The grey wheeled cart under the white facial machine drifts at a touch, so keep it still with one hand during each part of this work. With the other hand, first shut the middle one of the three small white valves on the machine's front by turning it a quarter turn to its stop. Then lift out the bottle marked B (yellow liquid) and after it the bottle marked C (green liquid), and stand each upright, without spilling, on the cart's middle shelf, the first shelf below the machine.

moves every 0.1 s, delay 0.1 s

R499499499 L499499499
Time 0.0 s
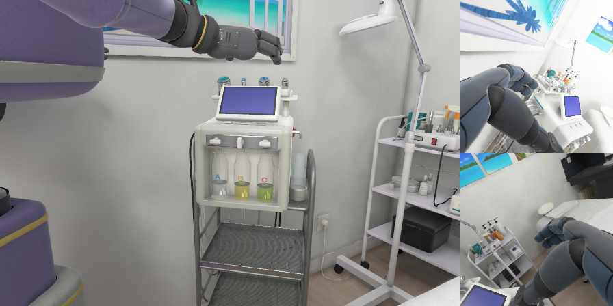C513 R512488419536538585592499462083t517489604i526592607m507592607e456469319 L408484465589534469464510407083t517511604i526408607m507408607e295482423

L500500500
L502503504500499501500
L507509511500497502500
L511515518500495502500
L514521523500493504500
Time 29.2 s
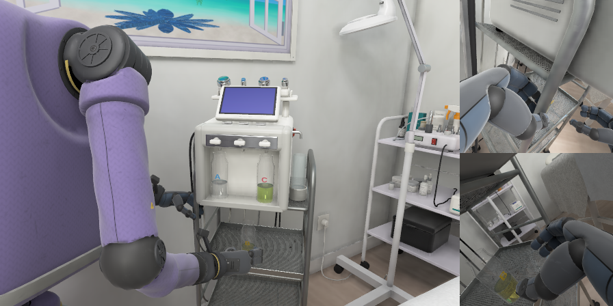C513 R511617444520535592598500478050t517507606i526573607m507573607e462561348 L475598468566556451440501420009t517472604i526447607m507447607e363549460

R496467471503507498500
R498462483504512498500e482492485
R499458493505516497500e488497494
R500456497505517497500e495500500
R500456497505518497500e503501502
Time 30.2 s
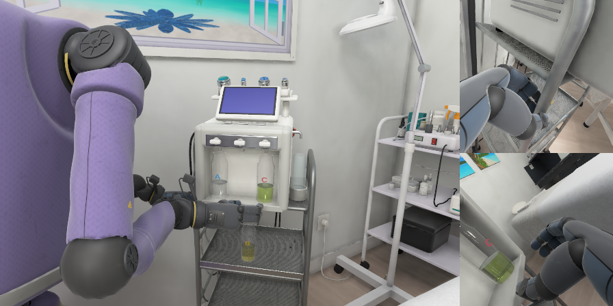C513 R512574434564519574575500434050t517507606i526573607m507573607e457560345 L475598468566556451440501420009t517472604i526447607m507447607e363549460

R507476513
R503487507
R500495501
hold
hold
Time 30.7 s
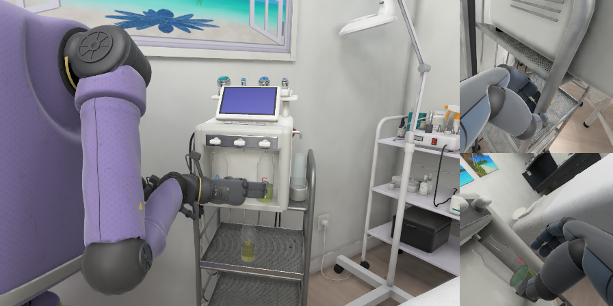C513 R515565438566518573574500433050t517507606i526573607m507573607e459561349 L475598468566556451440501420009t517472604i526447607m507447607e363549460

R501498502
R504499505
R507499508
R509499510
R510499512
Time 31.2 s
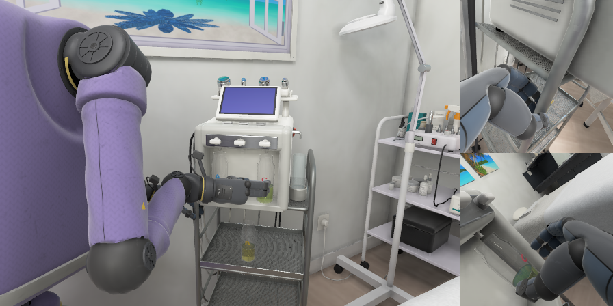C513 R518565441566517573574500433050t517507606i526573607m507573607e461563352 L475598468566556451440501420009t517472604i526447607m507447607e363549460

R510500512
R507500508
R504498504
hold
R500498500t500505500i500495500m500495500
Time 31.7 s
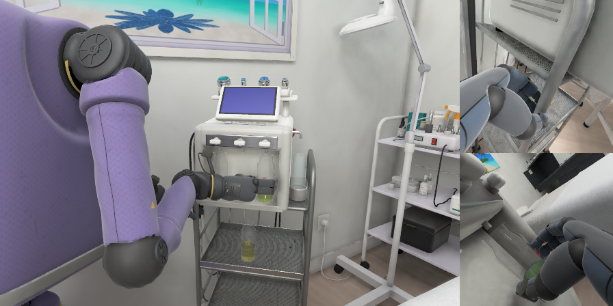C513 R522566446566517573574500433050t517507606i526573607m507573607e463565357 L475598468566556451440501420009t517472604i526447607m507447607e363549460

R500499500
R500499501t500505500i500495500m500495500
Rt500499500i500499500m500495500
Rm500498500
Rt500506499i500497499
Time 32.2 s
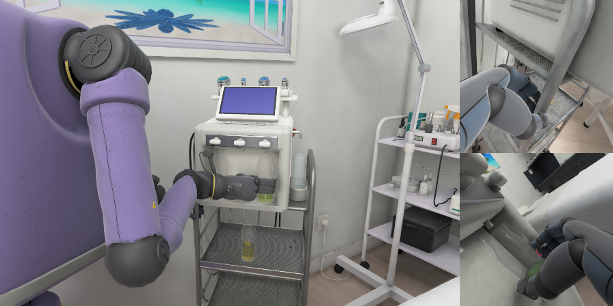C513 R523566446566517573574500433043t517509606i526568607m507568607e464565357 L475598468566556451440501420009t517472604i526447607m507447607e363549460

Rt500513499i500493499m500496499
Rt501517498i500490498m500495499
Rt501515498
R499498499t501516498i500488498m500493499
R499497498
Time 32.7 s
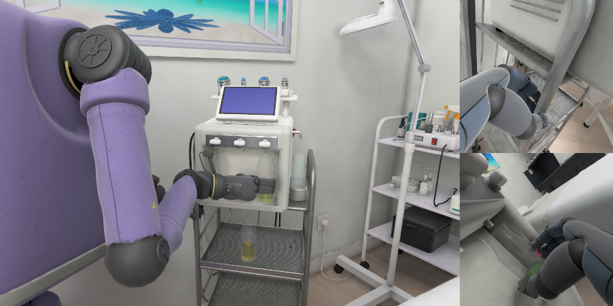C513 R523566447566517573574500433040t517512606i526568607m507568607e464565357 L475598468566556451440501420009t517472604i526447607m507447607e363549460

R498496496
R496496492
R494496486
R491497479
R488498473
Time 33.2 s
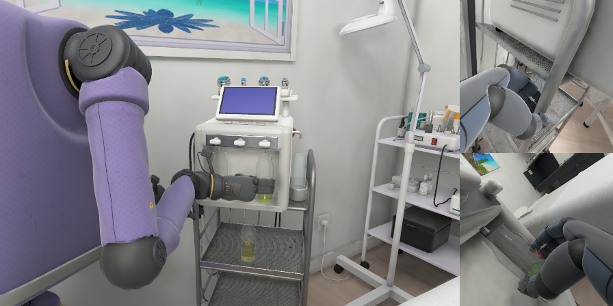C513 R521565443566518573574500433040t517512606i526567607m507567607e463564354 L475598468566556451440501420009t517472604i526447607m507447607e363549460

R488499471e493486473
R489501472e495484474
R493511478500497500500
R498523485500493500500
R504534491500488500500
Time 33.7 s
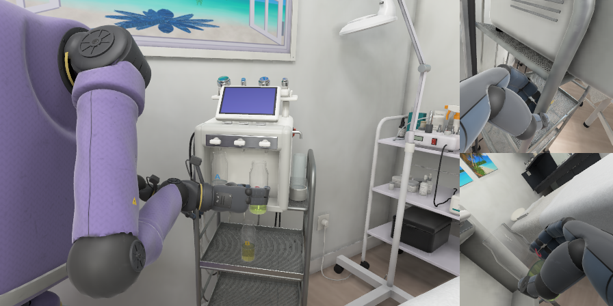C513 R516569428563518575577500436040t516512606i526567607m507567607e460553337 L475598468566556451440501420009t517472604i526447607m507447607e363549460

R508542495500484500500
R510545496500482500500
R509546496500481500500
R509546497500481500500e531495507
R511544500500483501500
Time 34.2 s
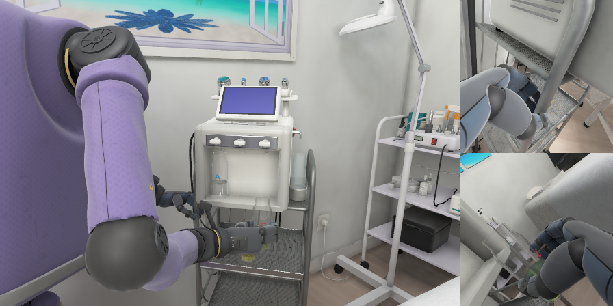C513 R520591426540517590592499460040t516512606i526567607m507567607e470548334 L475598468566556451440501420009t517472604i526447607m507447607e363549460

R514539511500488501500
R516534523500493501500
R517527534500497500500
R516519542
R514511549
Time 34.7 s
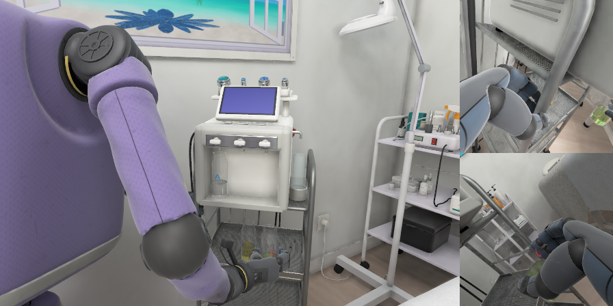C513 R529613438521517596598500479040t516512606i526567607m507567607e481558354 L475598468566556451440501420009t517472604i526447607m507447607e363549460

R512505551
R510505547
R508509541t503516497i500489497
R506516530
R503520520
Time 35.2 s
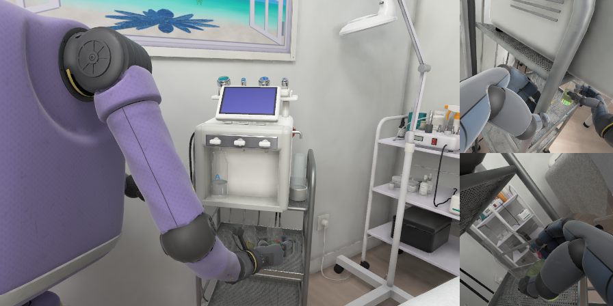C513 R535619464521517596598500479040t517512606i526567607m507567607e481565379 L475598468566556451440501420009t517472604i526448607m507447607e363549460

R501517509
R500512503
R500507500
R499503500
R499502499
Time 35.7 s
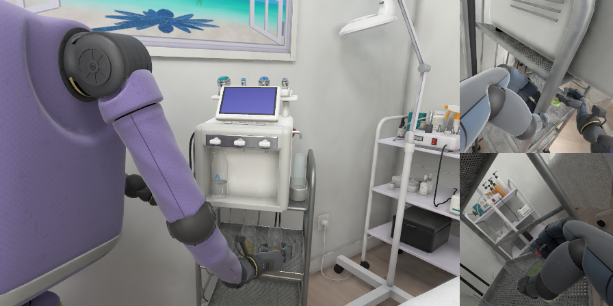C513 R536627468521517596598500479040t518512605i526567607m507567607e481566390 L475598468566556451440501420009t517472604i526448607m507447607e363549460

hold
hold
Rt499516498
Rt499512498i500492498m500496499
Rt500504500i500497500m500499500
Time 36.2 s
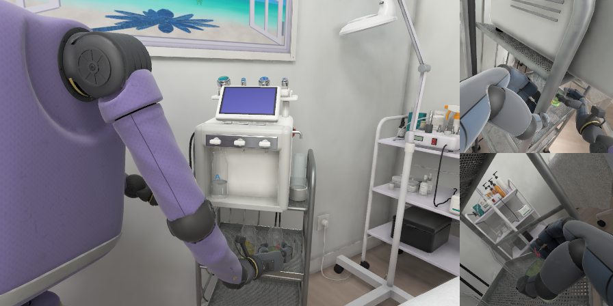C513 R536627468521517596598500479040t519511606i526566607m507566607e480566392 L475598468566556451440501420009t517472604i526448607m507447607e363549460

Rt500499500i500501500m500501500
Rt500497500i500503500m500503500
Rt500497500i500504500m500504500
R498498499
Rt499499500i500503500m500503500
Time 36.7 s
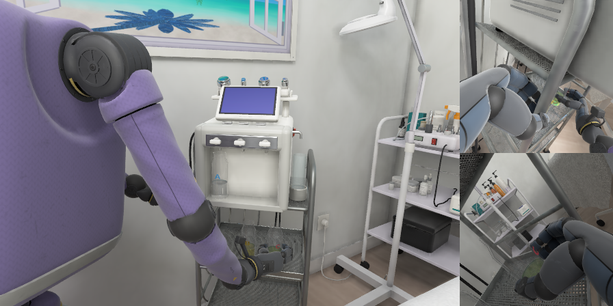C513 R536628468521518596598500479047t519508606i526570607m507570607e480566391 L475598468566556451440501420009t517472604i526448607m507447607e363549460

Rt498500500
R499498498t498499500i500503500m500503500
R498496492
R496493484t499499500 Lt501486495i500513494m500508497
R493490472 Lt500495499i500505498m500503499
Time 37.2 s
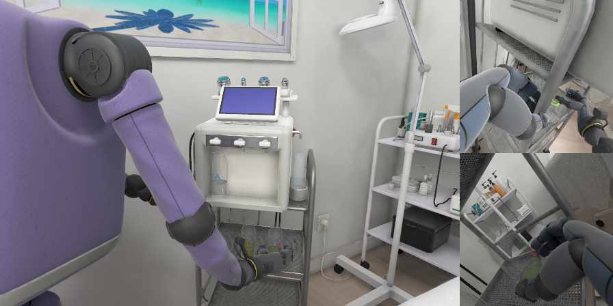C513 R535627465521518596598500479052t517507606i526574607m507574607e480566386 L475598468566556451440501420009t517472604i526447607m507447607e363549460

R491487464t499494500i500506500m500506500e504494454 Lt500501500i500499500m500499500
R490486459t500484499i500517500m500516500 Lt500503500i500497500m500497500
R489486455t500484499i500517500m500516500 Lt500505500i500495500m500495500
R487485452m500511499 Lt500515500i500487499m500489499
R486485452t500496499 Lt500512501m500486499
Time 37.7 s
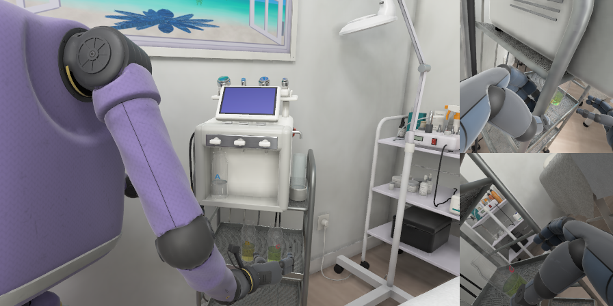C513 R530621441521518596598500479083t517490605i526590607m507590607e481560359 L475598468566556450440501420023t517479605i526440607m507440607e363550460

R489488461m500502500 Lm500491500
R493492474 Lm500496500
R496495486 L496499500500499500500t500513500i500487500m500487500
L492500501500497500500t500505500i500496500m500496500
L485502502499495499500t500514500i500487500m500487500
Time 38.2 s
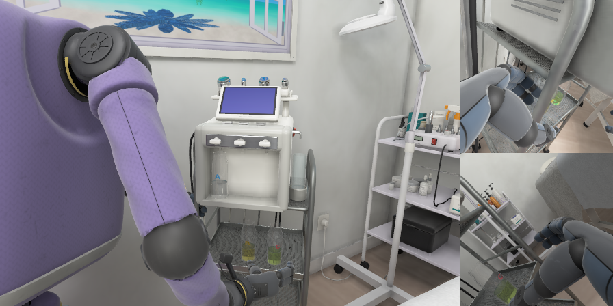C513 R527617429521518596598500479083t517489604i526592607m507592607e480555348 L473599468567556452441500419053t517494606i526425607m507425607e360552458

L479503501499493498500t500516499i500483500m500485500e476521486
L472506497498491496500t500515498m500485500e468527477
L466507493496488493500e464530466
L464509491496487491500m500497500e465526460
L466508491496488491500e471520457
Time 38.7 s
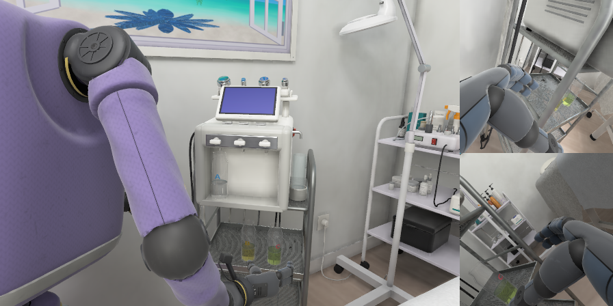C513 R527617429521518596598500479083t517489604i526592607m507592607e480555349 L458602467580547463458501409083t517510604i526409607m507409607e343566443

L473507493497491493500
L482504495498494496500
L491501497499497498500
hold
hold
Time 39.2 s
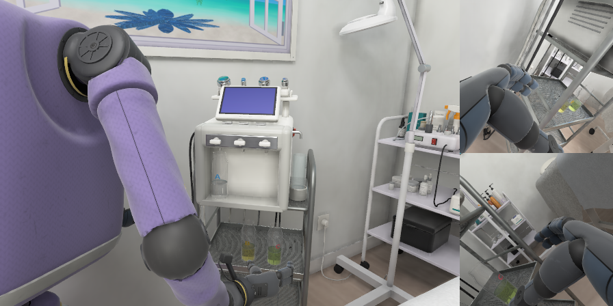C513 R527617429521518596598500479083t517489604i526592607m507592607e480555349 L450605465587540470467500405083t517511604i526408607m507408607e337570431

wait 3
L500498500
hold
L500499499
hold
hold
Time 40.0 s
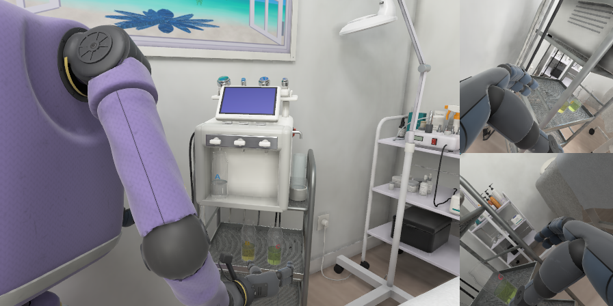C513 R527617429521518596598500479083t517489604i526592607m507592607e480555349 L450605465587540470467500406083t517511604i526408607m507408607e337570431

hold
hold
hold
hold
hold
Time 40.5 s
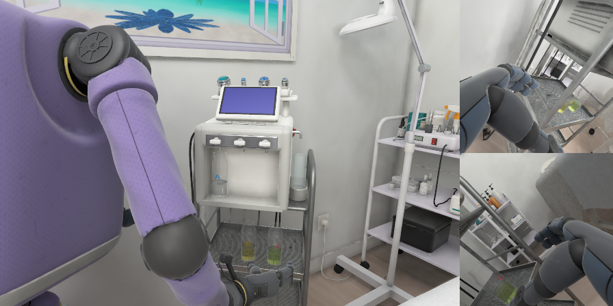C513 R527617429521518596598500479083t517489604i526592607m507592607e480555349 L450605465587540470467500406083t517511604i526408607m507408607e337570431

hold
hold
hold
hold
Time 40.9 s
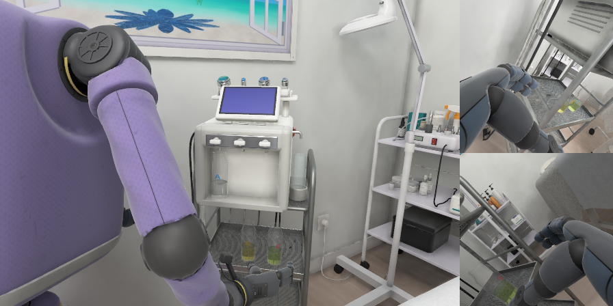C513 R527617429521518596598500479083t517489604i526592607m507592607e480555349 L450605465587540470467500406083t517511604i526408607m507408607e337570431

hold
hold
hold
hold
hold
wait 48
done
